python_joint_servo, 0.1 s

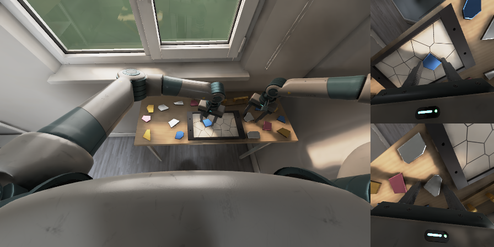R joints 86 61 -123 103 -102 56 -95, 517 -431 18, 0 0 -100, 64 77 0, 74. L joints 70 -3 -99 87 -110 81 -110, 483 -147 31, 0 0 -100, 40 92 0, 62. Torso joints 794. Base. Camera 121 -5 699, 47 -1 -88, -2 -100 0
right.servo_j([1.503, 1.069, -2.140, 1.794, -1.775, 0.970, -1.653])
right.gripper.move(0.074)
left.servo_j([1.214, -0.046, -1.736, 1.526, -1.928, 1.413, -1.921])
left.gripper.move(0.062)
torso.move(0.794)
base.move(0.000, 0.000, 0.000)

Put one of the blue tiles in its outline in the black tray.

right.servo_j([1.499, 1.066, -2.140, 1.788, -1.773, 0.967, -1.655])
right.gripper.move(0.034)
left.servo_j([1.210, -0.047, -1.738, 1.519, -1.929, 1.409, -1.926])
left.gripper.move(0.072)
